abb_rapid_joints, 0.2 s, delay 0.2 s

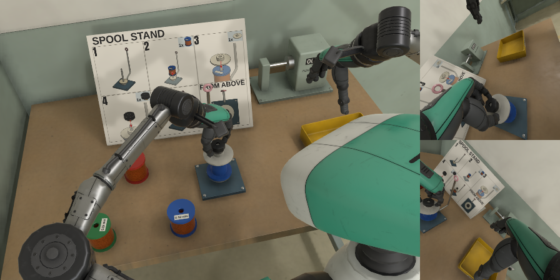R joints 113 48 -46 120 79 -115 61, 471 -160 251, 0 0 -100, 100 0 0, 96, tips 15 -12 123, 21 106 124, 4 106 125, -13 107 122, -28 104 102. L joints 131 49 -96 105 113 -60 -10, 540 72 130, 0 0 -100, -44 90 0, 22, tips 15 -21 124, 15 -73 126, 6 -43 74, -10 -40 66, -22 -39 60. Torso joints 105. Base. Camera -39 310 795, 65 -25 -72, -40 -91 -5
T_ROB_R: MoveAbsJ [112.7,47.8,-46.4,119.9,78.7,-115.5,61.2], vmax, fine, tool0;
T_ROB_R: g_MoveTo 96.0;
T_ROB_R: Set_thumb [14.9,-12.0,123.1];
T_ROB_R: Set_index [21.1,105.6,124.2];
T_ROB_R: Set_middle [3.9,106.3,125.3];
T_ROB_R: Set_ring [-12.6,106.7,121.6];
T_ROB_R: Set_little [-28.2,104.3,102.2];
T_ROB_L: MoveAbsJ [131.1,49.5,-96.4,104.7,112.6,-59.9,-9.6], vmax, fine, tool0;
T_ROB_L: g_MoveTo 22.0;
T_ROB_L: Set_thumb [15.2,-20.9,124.4];
T_ROB_L: Set_index [14.8,-72.8,125.6];
T_ROB_L: Set_middle [6.4,-43.0,73.5];
T_ROB_L: Set_ring [-10.1,-40.2,65.7];
T_ROB_L: Set_little [-21.6,-39.3,59.5];
Set_torso [105.4];
Set_base [0.0,0.0,0.0];

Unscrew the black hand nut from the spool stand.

T_ROB_L: MoveAbsJ [131.1,49.4,-96.4,104.8,112.5,-59.8,-9.5], vmax, fine, tool0;
T_ROB_L: g_MoveTo 0.0;
T_ROB_L: Set_thumb [15.3,-31.3,122.7];
T_ROB_L: Set_index [15.8,-59.7,123.9];
T_ROB_L: Set_middle [6.4,-43.1,72.9];
T_ROB_L: Set_ring [-10.1,-40.2,64.7];
T_ROB_L: Set_little [-21.4,-39.5,59.1];
